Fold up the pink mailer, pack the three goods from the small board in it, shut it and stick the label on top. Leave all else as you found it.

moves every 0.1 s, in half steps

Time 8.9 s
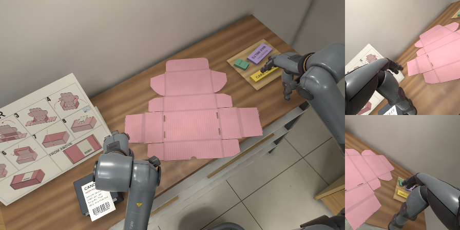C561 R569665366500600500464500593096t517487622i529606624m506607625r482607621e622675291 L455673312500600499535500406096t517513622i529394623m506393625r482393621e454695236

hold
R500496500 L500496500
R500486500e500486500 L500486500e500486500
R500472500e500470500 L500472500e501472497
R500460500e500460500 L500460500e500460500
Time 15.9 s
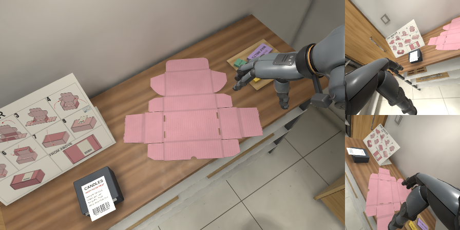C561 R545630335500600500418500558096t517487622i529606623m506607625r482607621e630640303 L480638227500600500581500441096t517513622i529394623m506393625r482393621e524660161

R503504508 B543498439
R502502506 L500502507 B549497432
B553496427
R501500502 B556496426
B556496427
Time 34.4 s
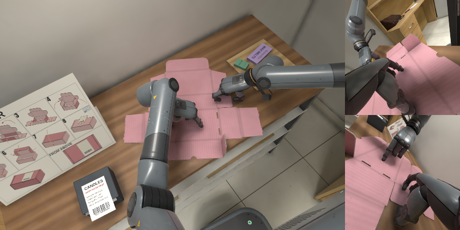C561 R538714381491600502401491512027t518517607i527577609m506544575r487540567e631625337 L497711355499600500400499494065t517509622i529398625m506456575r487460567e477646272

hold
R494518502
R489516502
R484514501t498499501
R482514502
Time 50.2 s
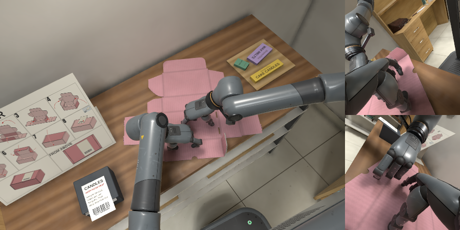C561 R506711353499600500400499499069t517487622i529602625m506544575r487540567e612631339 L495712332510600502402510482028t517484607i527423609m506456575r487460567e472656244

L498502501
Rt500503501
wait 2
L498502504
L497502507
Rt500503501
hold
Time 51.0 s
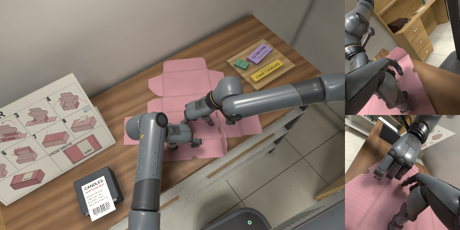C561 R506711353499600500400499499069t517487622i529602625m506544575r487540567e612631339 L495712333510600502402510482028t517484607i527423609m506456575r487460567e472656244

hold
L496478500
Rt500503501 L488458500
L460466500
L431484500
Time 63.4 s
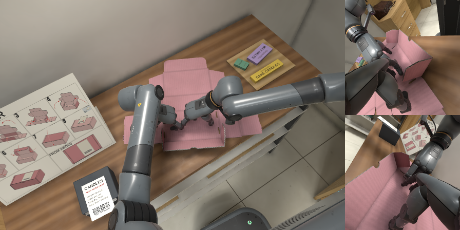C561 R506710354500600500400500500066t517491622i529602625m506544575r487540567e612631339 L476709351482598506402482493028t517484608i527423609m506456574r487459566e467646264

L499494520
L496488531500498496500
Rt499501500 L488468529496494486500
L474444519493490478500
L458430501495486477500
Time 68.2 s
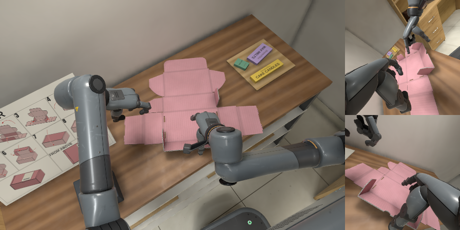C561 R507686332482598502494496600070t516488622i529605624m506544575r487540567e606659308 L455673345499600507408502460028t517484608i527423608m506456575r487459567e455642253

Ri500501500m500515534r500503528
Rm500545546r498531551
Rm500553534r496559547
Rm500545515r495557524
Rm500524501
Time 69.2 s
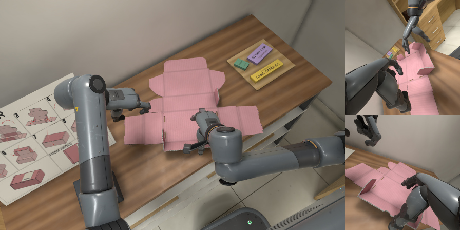C561 R507686332482598502494496600096t516489622i529604624m506606624r482606621e606659308 L455673345499600507408502460028t517484608i527423608m506456575r487459567e455642253

R501518497t500510501m500495500
R502522496t500506500i500495500m500495500r500495500
R502520496t500505500i500496500m500495500
R502520496t500506500i500496500m500495500r500496500
R502520499t500507500i500496500m500495500r500495500
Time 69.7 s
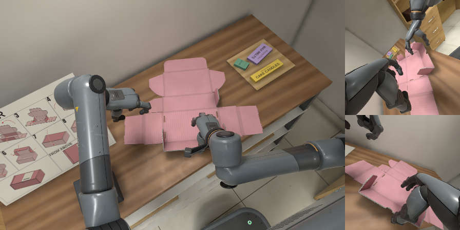C561 R508691332482598502494496600078t517502624i528596625m506598624r483599621e607659307 L455673345499600507408502460028t517484608i527423608m506456575r487459567e455642253

R502522499500502500500t500507500i500496500m500495500
R502520499t500507500i500496500m500495500r500496500
R501518497t500506500i500496500m500495500r500495500
R502518499t500505500i500496500m500495500
R500518500i500496500m500495500r500495500
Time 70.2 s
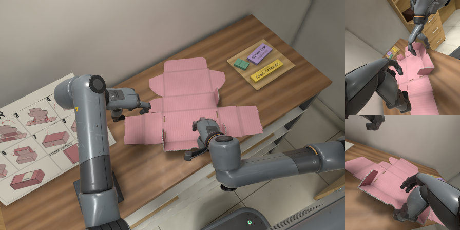C561 R508697331483598503495496600061t517512623i527589625m506590624r483591621e608660305 L455673345499600507408502460028t517484608i527423608m506456575r487459567e455642253

R500518500t500503500i500496500m500495500r500495500
R500518500t500503500i500496500m500495500r500495500e502496503
R500516500i500496500m500495500r500495500
R501514502t500503500i500496500m500495500r500495500
R500512504i500496500m500495500r500495500
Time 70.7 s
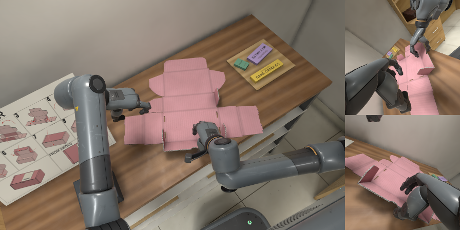C561 R508701331482598503495496600051t517516623i527583625m506582624r484584621e608659305 L455673345499600507408502460028t517484608i527423608m506456575r487459567e456642253

R500508507t500503500i500496500m500495500r500495500
R498502508t500503500i500495500m500495500r500495500
R501500509i500495500m500495500r500495500
R500498507t500498500i500495500m500495500r500495500
R500498507i499494500m500495500r500495500
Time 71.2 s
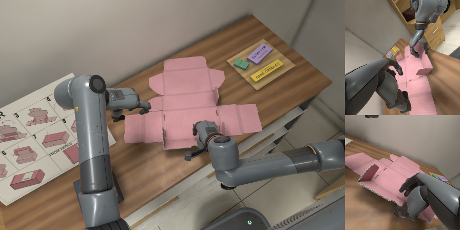C561 R508702333482598502495497600041t517518624i526576625m506574624r485576621e608659306 L455673345499600507408502460028t517484608i527423608m506456575r487459567e456642253

R500498507i499494500m500495500r500495500
R500498507i499494500m500495500r500495500
R500498507i499494500m500495500r500495500
R500500507i499494500m500495500r500495500
R502500506i499494500m500495500r500495500
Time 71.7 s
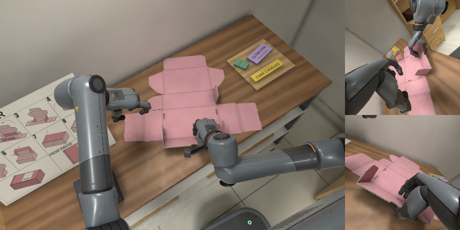C561 R508702336483598503495496600035t517515624i525567625m506567624r486568621e608659307 L455673345499600507408502460028t517484608i527423608m506456575r487459567e456642253

R502498506i499493500m500495500r500495500
R500498507i499493499m500495500r500495500
R500498507i499493499m500495500r500495500
R499498506i499494500m500495500r500495500
R499498506m500495500r500495500
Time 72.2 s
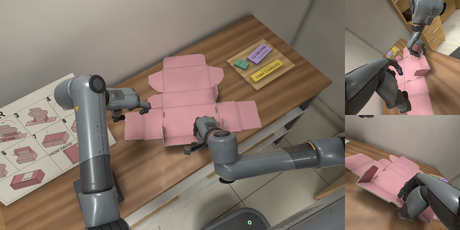C561 R508702337483598503495496600026t517515624i524557625m506559625r486560621e608659307 L455673345499600507408502460028t517484608i527423608m506456575r487459567e456642253

R500498507i500495500m500495500r500494500
R500500507m500495500r500494500
R500500507t500507500i500498499m500499500r501493500
R504498502500494500500t501517498i499493498m500498499r500496500
R509498496500488500500t502527494i499488495m500495497r500495500
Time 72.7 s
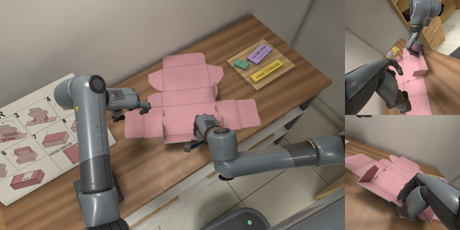C561 R508701339482598502493497600015t517521623i524551624m506554624r487551621e609658308 L455673345499600507408502460028t517484608i527423608m506456575r487459567e456642253

R511500495500484500500t503532490i499484493m500492496
R510502493500484500500i499487493r501493497
R512504492500486500500t502525491i499483492m500491496r501493496e525492513
R512506492497484499500
R511506495497484499500r500496498
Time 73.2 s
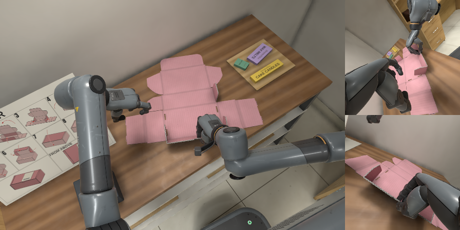C561 R510700337482598501478495597001t517530622i523547624m506549623r487547620e615656311 L455673345499600507408502460028t517484608i527423608m506456575r487459567e456642253

R512508497497486499500m500493497r500498499
R512508497496484498500
R512510497496484498500
R512510500497484499500
R512510504499484498500t502525491i499483492m500495498r500500501
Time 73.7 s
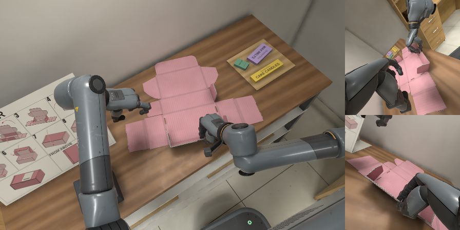C561 R513700337482598498464495593001t518530622i523547624m506548623r488546619e621653313 L455672345499600507408502460028t517484608i527423608m506456575r487459567e456642253

R512510507498484497500r500499500
R509510506496486498500
R507510503497490499500
hold
hold
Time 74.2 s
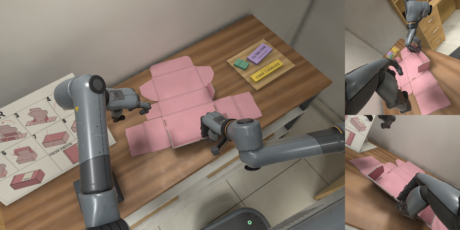C561 R514700338482598497456495589000t518530622i523546623m506547623r488545619e625651315 L455672345499600507408502460028t517484608i527423608m506456575r487459567e456642253

Rt501521493i499487493m500497498r500499500
Rt500508498i500495498m500499499
Rt500499500i500501500m500501500r500501500
R504510502t500499500m500501500r500502500
Rt500499499i500501500m500502500r500503500
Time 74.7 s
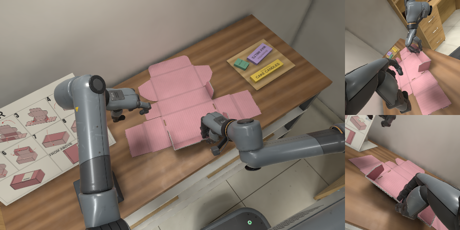C561 R515701338482598496455496589006t518526623i524548624m506549623r488546619e625651315 L455672345499600507408502460028t517484608i527423608m506456575r487459567e456642253

Rt500500499i500502500m500503500r500503500
Rt500498500i501506501m500507501r499507500
Rt499492500i502517501m500517501r498518501
Rt498485501i503530499m500521501r498522502
Rt499483501i503527500m500522501r498523501
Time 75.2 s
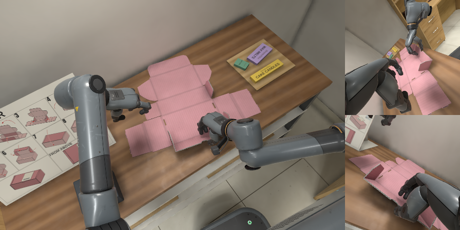C561 R515701338483598495455496589038t517515623i526570624m506568624r486567621e625651315 L455672345499600507408502460028t517484608i527423608m506456575r487459567e456642253

Rt500485501i502520500m500515501r498520501
Rt500492500i501508500m500512500r499514500
Rt500499500i500503500m500507500
Rt500503500
Rt500504500
Rt500504500
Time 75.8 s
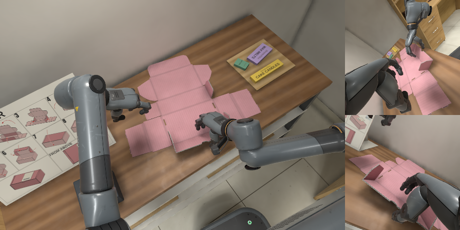C561 R515701338483598495455496589059t517508624i527584624m506583624r484584621e625651315 L455672345499600507408502460028t517484608i527423608m506456575r487459567e456642253

hold
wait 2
R502500496
R505498490
R507496486
R507494486
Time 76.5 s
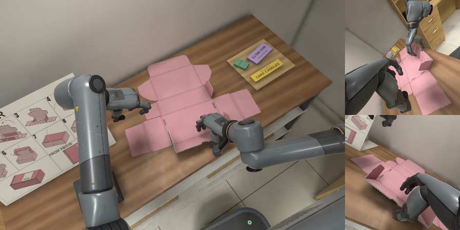C561 R516701336483598495455496589058t517509624i527584624m506583624r484584621e626651314 L455673345499600507408502460028t517484608i527423608m506456575r487459567e456642253

R505482490
R505466492e504492509
R501458494e501490513
R502458496
R502458496
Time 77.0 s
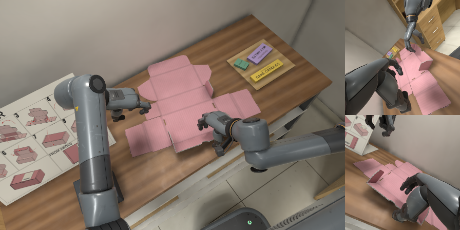C561 R517692334483598495455496589058t517509624i527584624m506583624r484584621e627650316 L455672345499600507408502460028t517484608i527423608m506456575r487459567e456642253

R501458497
R501474497
R500492500
hold
R500500500
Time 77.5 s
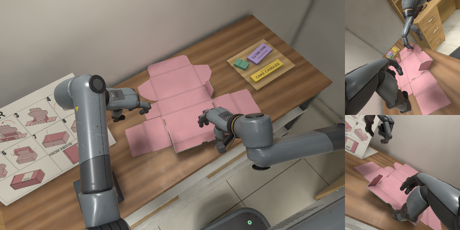C561 R517686334483598495455496589058t517509624i527584624m506583624r484584621e627649317 L455673345499600507408502460028t517484608i527423608m506456575r487459567e456642253

Rt500502500i500497500m500498500r500498500
R501512497506504501500t500505500i499494500m500495500r500495500
R501526497509508503500
R501534497512510504500t500505500i500495500m500495500r500495500
R502534499513510506500t500504500i500495500m500495500r500495500
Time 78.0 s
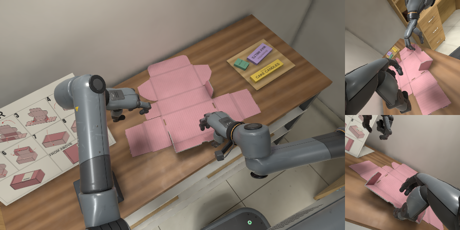C561 R517692334480598504461489591046t517515624i526577624m506578624r485578621e627651313 L455673345499600507408502460028t517484608i527423608m506456575r487459567e456642253

R501534497513510506500t500504500m500495500r500495500e499510484
R501534497510510505500t500504500i500496500m500495500r500495500
R500530500510508505500t500504500i500496500m500495500r500495500
R501526502509506503500t500504500i500496500m500495500r500495500
R500524500507502503500t500504500i500496500m500495500r500495500
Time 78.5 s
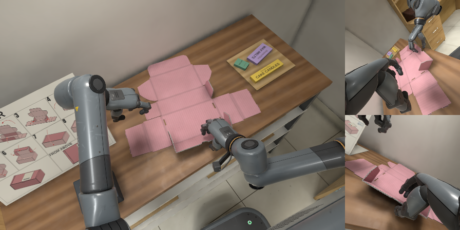C561 R517700334477596515468478592033t517520624i526570624m506570624r485570621e626654309 L455673345499600507408502460028t517484608i527423608m506456575r487459567e456642253

R500520500504500502500t500504500i500496500m500495500r500495500
R499518503504500502500t499504500i500496500m500495500r500495500
R498514504506500501500t499505500i500496500m500495500r500495500
R499512506t500505500i500496500m500495500r500495500
R499508506t500505500i500496500m500495500r500495500
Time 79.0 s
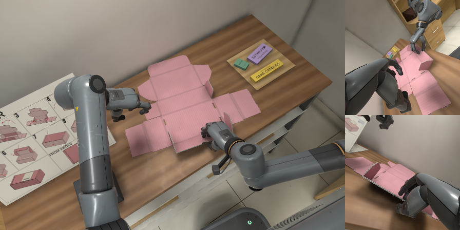C561 R516704335476595518469474591020t517527624i525564624m506562625r486562621e626655308 L455673345499600507408502460028t517484608i527423608m506456575r487459567e456642253

R499506506t500505500i500496500m500495500r500495500
Rt500505500i500496500m500501500r500495500
R499502503t500505500i500496500m500502500r500495500
R498502504t500500499i500496500r500495500
R499504506t500499499i500496500r500500499
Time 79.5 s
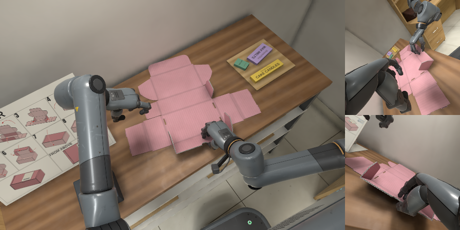C561 R516705336476595519468474591014t517530624i525558625m506562625r487557622e625655308 L455672345499600507408502460028t517484608i527423608m506456575r487459567e456642253

R499506506i500496500r500500499
Ri500495500
R500502504i500495500
R500498504t501510498i500496498m500497499r500499500
R501496502t502522493i499491495m500494497r500498499
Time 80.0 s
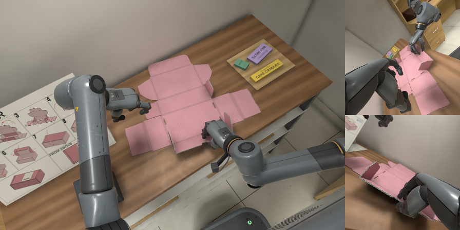C561 R516705337476595518469474591010t517531623i524555625m506560624r486557621e625655308 L455672345499600507408502460028t517484608i527423608m506456575r487459567e456642253

R505496497500496500500t504531488i499485492m500491496r500496499
R509500492500492500500t503524490i499483492r500495498
R511502488500492500500t503520492i499482492m500494498e517490508
R511504488500492500500i498481492m500494498r500495498
R511504488497490499500m500493498
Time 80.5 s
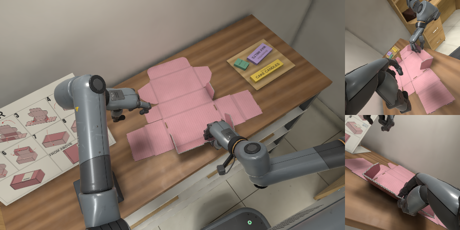C561 R518704335474595518463473589000t517538621i524554624m506556623r487555620e628653310 L455672345499600507408502460028t517484608i527423608m506456575r487459567e456642253

R511506488497490499500t502521492i498480491
R511506488497490499500
R511506488499490498500
R509508492
R505508497496498498500
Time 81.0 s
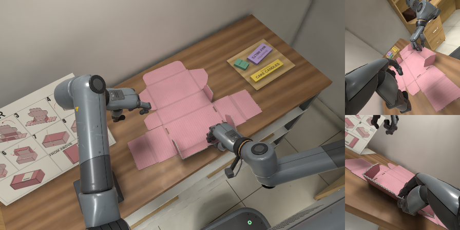C561 R520704333472595516457473586000t517538622i524554624m506556623r487555620e633651310 L455672345499600507408502460028t517484608i527423608m506456575r487459567e456642253

hold
hold
Rt502517493i499484493m500495498r500498499 L504506509499496498500
Rt501507498i500494498m500498499r500499500 L508514516500494496500
Rt500499500i500501500m500501500r500501500 L508518519500494496500
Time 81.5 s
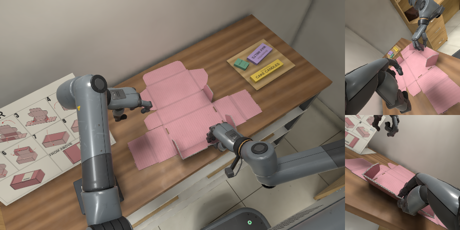C561 R520704333473595516457473586001t517537622i524554625m506556623r487555620e633651310 L456675347501600506409504458028t517484608i527423608m506456575r487459567e456643254

Rt500499500i500501500r500501500 L508516519
R502506499t500499500i500502500m500502500r500502500 L508516519501496497500
R502504499t500499500i500502500m500503500r500503500 L508516519501494497500
R503500493500502500500t500496500i501506500m500506501r500505500 L508516519499494498500
R504494488500504500500t500487501i501512499m500512501r499513500 L508516519500494496500
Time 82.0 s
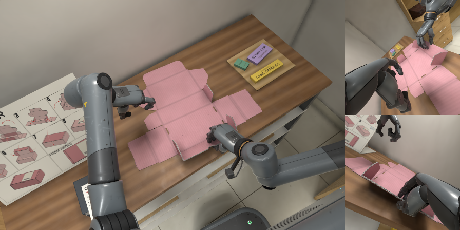C561 R521704332473595515457474587011t517533622i525560625m506561624r486560620e633651310 L458679353503600506412506453028t517484608i527423608m506456575r487459567e458643258

R503486486498504501500t500481501i502519499m500514501r499511501 L509518518500494496500
R503480486497504499500t500480501i502520500m500517501r499514501 L509516518501496497500
R504472488495502496500t500481500i502519500m500518500r499515501 L508516519501496497500
R502462492492500495500t500482500i502517500m500517500r498520500e500494512 L508516519501494497500
R495454510490500495500t500485501i501515501m500519500r499516501e494490523 L506518517501494497500
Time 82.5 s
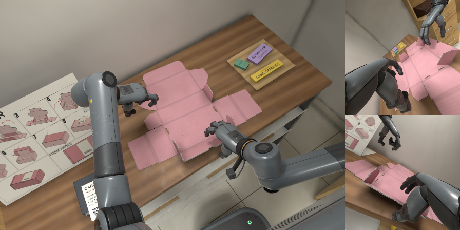C561 R522697329476596511459479589069t517503624i527589625m506588625r484586621e634651310 L461684358507600506414509449028t517484608i527423608m506456575r487459567e461643261

R489448526486500493500t500486500i501514501m500519500r498520500e485490531 L508518519498494497500
R483446537483500492500t500486498i501511500m500516500r499516500e476488537 L508516519498494497500
R482448538483500492500i501508498e472486537 L506514517501496497500
R489466524490500495500i501505498r499506499e480490525 L504510509
R497488507
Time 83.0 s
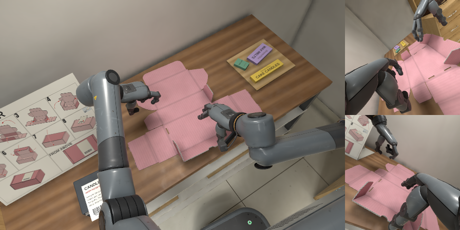C561 R518685336482598499458493590096t517487622i529602625m506607625r482605621e628648318 L462688362509599505416510446028t517484608i527423608m506456575r487459567e463642265

hold
Rr500501500
hold
Rm500498500
Rm500481498r501491502
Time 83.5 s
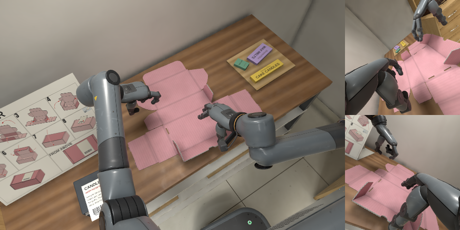C561 R518685336481598499458493590096t517487622i529602625m506605625r482607621e628648318 L462688362509599505416510446028t517484608i527423608m506456575r487459567e463642265

Ri500503499m500451484r504459495
Rm500444460r505437468
Rm500461455r504448450
Rm500485469r501476457
hold
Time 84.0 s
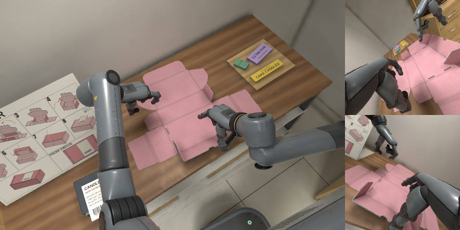C561 R518685336481598499458493590071t517487622i529603624m506544578r487540574e628648318 L462688361509599506416510446028t517484608i527423608m506456575r487459567e463642265

Rm500499495r500499493
Rm500500498r500500495
R498500501500496500500r500501496
R497500507502482499500 L500506500
R497500514503468498500 L500512500
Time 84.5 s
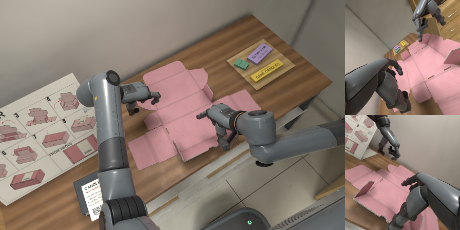C561 R518685337482598498449492586071t517487622i529603624m506544575r487540567e629646319 L462688361509599506416510446028t517484608i527423608m506456575r487459567e463642265

R496500517502464496500 L501512502
R495500515502464496500 L500512500500498500500
R495500515503464498500 L502512499
R496500512503464498500 L501512497
R496500512503464498500e507458533 L499512498
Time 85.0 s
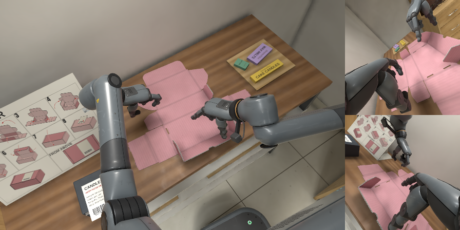C561 R517685341486599496423492563071t517487622i529603624m506544575r487540567e633637327 L462692361509599506417510445028t517484608i527423608m506456575r487459567e464643265

R495500515503464498500 L500512500
R496500517503464498500 L500512500
R495500515503464498500 L500512500
R494498513503464498500 L500512500
R497498514503464498500 L500512500
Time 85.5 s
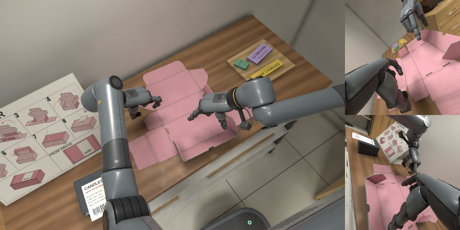C561 R515686345490599496406492532071t517487622i529603624m506544575r487540567e632626336 L462695361509599506417510445028t517484608i527423608m506456575r487459567e464643265

R495498515503464498500 L499512498
R495500515504464495500 L501512497
R495500515504464495500 L502512499
R495500515503464498500 L500512500
R494500513503464498500 L500512500
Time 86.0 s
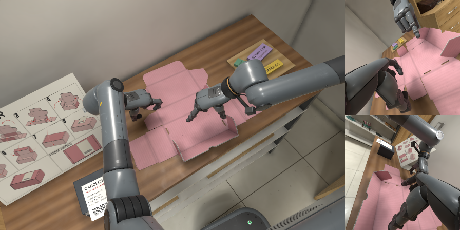C561 R514686349494600497400494498071t517487622i529603624m506544575r487540567e627612345 L462699361508599506417510445028t517484608i527423608m506456575r487459567e465643266

R496502512502462496500 L502512499
R496506512504462495500 L502512499
R495510515504464495500 L500512500
R494520513504466495500 L500512500
R493532512504472495500 L500512500
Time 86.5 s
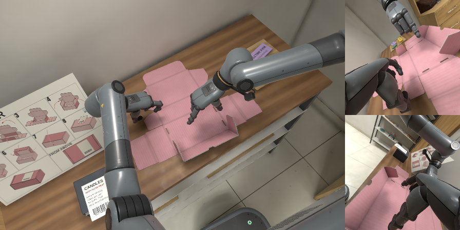C561 R513690353499600500406499465071t517487622i529603624m506544575r487540567e616605349 L462702361509599506417510445028t517484608i527423608m506456575r487459567e466643266

R494550506503484493500 L500512500
R495562503501494494500e466526498 L500510500
R497568502502498496500 L501512497
R498558504502500496500 L499510498
R498532501 L500506500
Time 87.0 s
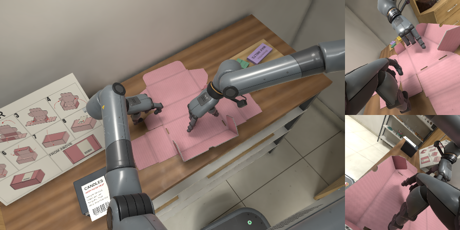C561 R512705354503600501408503460071t517487622i529603624m506544575r487540567e608613348 L462705361508599506417510445028t517484608i527423608m506456575r487459567e466643267

R498508501
R502500499
hold
R502504499 L499508498
R506522501 L498536497
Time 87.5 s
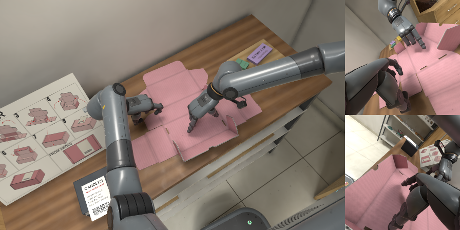C561 R512707354503600501408503460071t517487622i529603624m506544575r487540567e607614348 L462707361508599506417510445028t517484608i527423608m506456575r487459567e467643267

R507536503 L499556498
R504536502 L503548501
R503526501 L505530504
R504524500 L508516505
Ri500501500 L513512506499498498500
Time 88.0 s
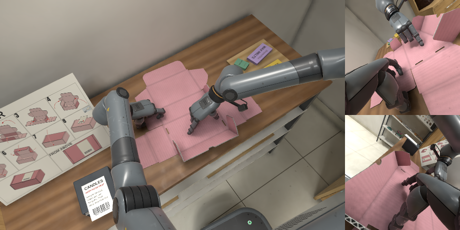C561 R513711354500600501408500460071t516487622i529605624m506544575r487540567e607618347 L463715361507600506417509445028t516484607i527423608m506456575r487459567e469642272

L515512509
Rt501501500 L515510509
L517506508t501499500
L514500507t501498500
Rt500502501 L514494507t502497500
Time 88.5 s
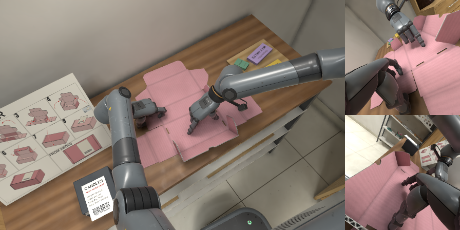C561 R513711354500600500408500460072t517486621i529605624m506544575r487540567e607618347 L464714361508600505417509445031t516487609i527423608m506456575r487459567e469642271

L514486507t503496499
L514478507t503495498
L517474508t503494497
Rt499503501 L524470511t504493496
L530468514t504493496
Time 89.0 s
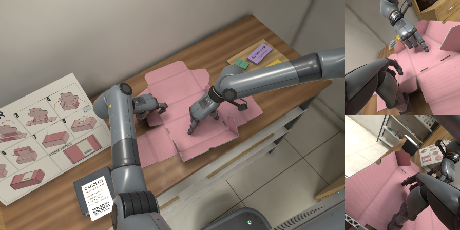C561 R513711354500600500408500460072t518486622i529605624m506544575r487540567e607618347 L466707363508600506417509445029t516486608i527423608m506456575r487459567e469644269

L537472517t504493496
Ri500502499 L545480518
Rt499503501 L549490521
L549500521t503501500
L545508521499500498500t502503501
